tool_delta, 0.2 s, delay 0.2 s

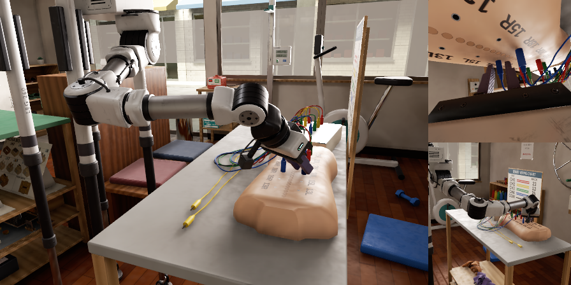R 195 266 661, 58 72 38, -54 -1 84, 22. Base. Camera 1130, -1 30 96, 100 3 0

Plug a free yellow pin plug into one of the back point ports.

R500500481500502499500 B500500500
